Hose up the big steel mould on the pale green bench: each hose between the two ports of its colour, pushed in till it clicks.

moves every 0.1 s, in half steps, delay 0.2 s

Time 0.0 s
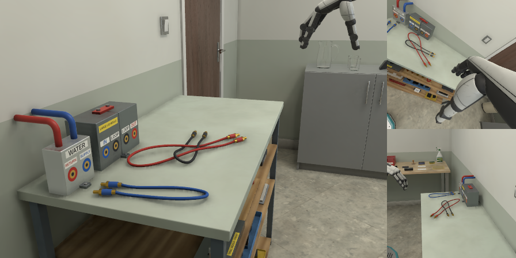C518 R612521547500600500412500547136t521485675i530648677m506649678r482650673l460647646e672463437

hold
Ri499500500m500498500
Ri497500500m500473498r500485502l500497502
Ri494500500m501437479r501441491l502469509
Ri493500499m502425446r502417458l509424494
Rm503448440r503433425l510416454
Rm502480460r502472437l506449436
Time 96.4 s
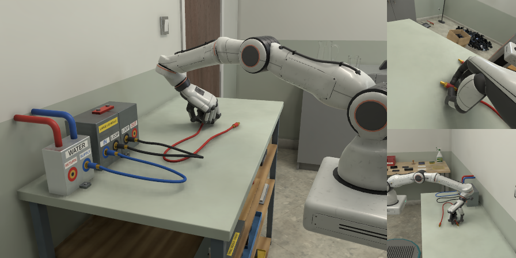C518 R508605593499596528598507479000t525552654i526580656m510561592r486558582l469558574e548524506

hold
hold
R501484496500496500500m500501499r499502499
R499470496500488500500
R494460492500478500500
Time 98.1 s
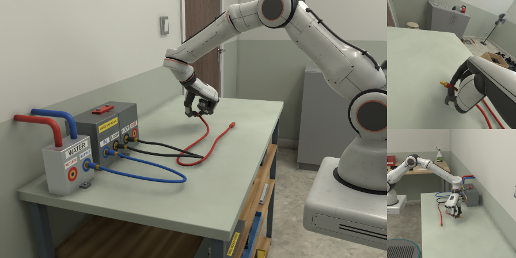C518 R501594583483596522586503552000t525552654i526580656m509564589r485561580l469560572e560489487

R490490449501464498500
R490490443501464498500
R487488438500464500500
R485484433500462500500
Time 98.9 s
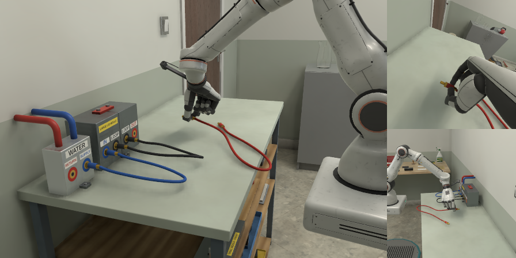C518 R495590557475596512545500589000t525552654i526580656m509564589r485561580l469560572e574472469

R475466409500476500500
R479470425498484499500
R485474445498490499500
R493486469
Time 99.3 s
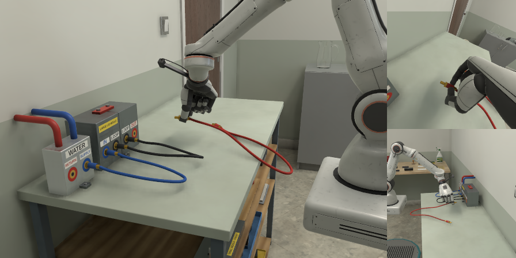C518 R489583538473596508526499597000t524552654i526580656m509564589r485561580l469560572e581467460

R498492487
R499496496
R500496500498498499500
hold
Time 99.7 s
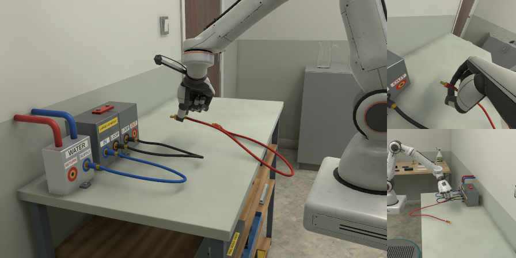C518 R487581531473596507523499597000t524552654i526580656m509564589r485561580l469560572e583467458

hold
hold
hold
R502498501
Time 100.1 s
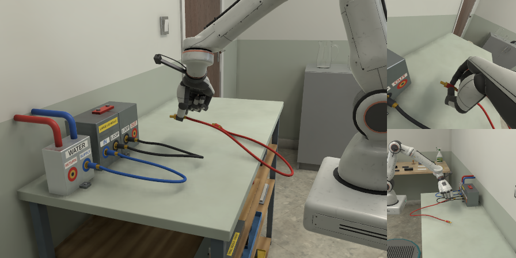C518 R487581531473596506522500598000t524552654i526580656m509564589r485561580l469560572e583467458

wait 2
B499503500
B497513500
R502498499 B495528500
B493539499
B493541499
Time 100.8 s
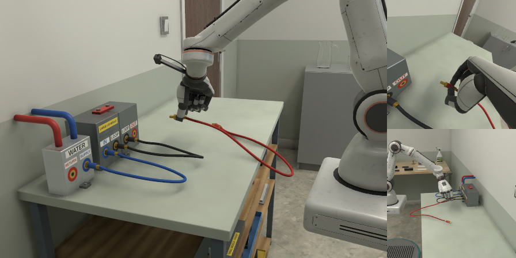C518 R487581529473596506522500598000t524552654i526580656m509564589r485561580l469560572e581467453

B494533500
B497516500
hold
hold
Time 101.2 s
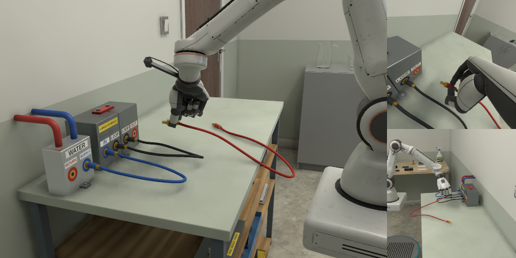C518 R481581512474596507522499598000t524552654i526580656m509564589r485561580l469560572e577467439

hold
hold
hold
hold
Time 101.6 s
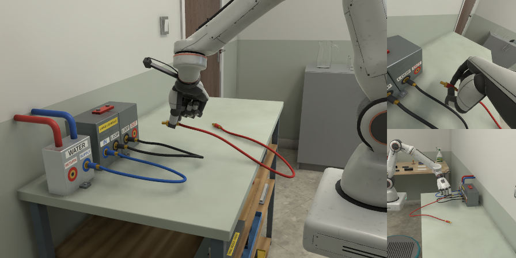C518 R482581514473596506522500598000t524552654i526580656m509564589r485561580l469560572e577467440

hold
R500498487
R496498472500502500500
R490496449
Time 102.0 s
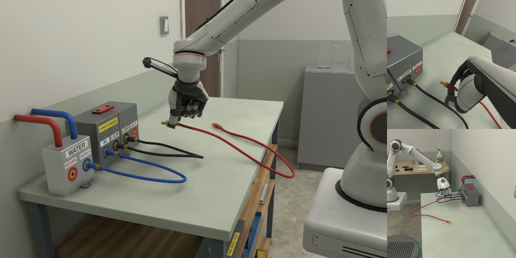C518 R482581513473596506522500598000t524552654i526580656m509564589r485561580l469560572e577467440

R487498431500502500500
R484498422500504500500t506528484i506473482
R484498420
R482498421498502499500
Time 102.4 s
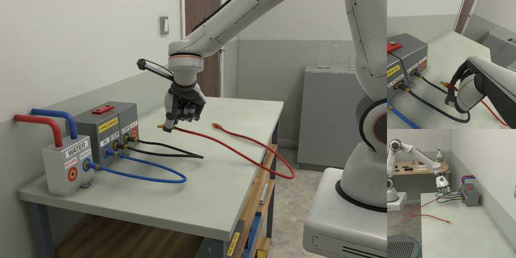C518 R479581499473596508525499597000t524552654i526580656m509564589r485561580l469560572e577466436

R482498421498504499500
R478498420498504499500
R477500418498504499500
R472500412
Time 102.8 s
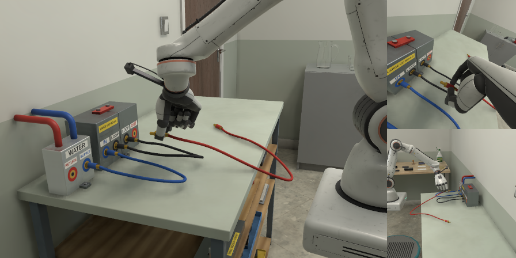C518 R474580482473596509527499596000t525552654i526580656m509564589r485561580l469560572e575467432

R466500411498502499500
R462500409496504499500
R461502409
R457506414498502499500
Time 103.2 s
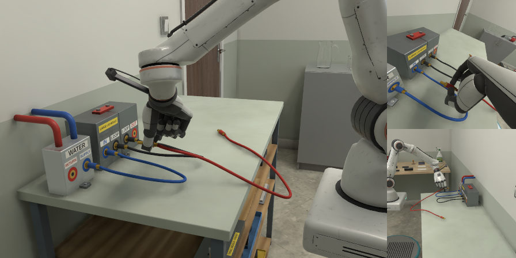C518 R467580463474596509530499595000t525552654i526580656m509564589r485561580l469560572e568469427

R450514422499504498500
R437526439501504496500
R428540462502502494500
R426546490502500494500
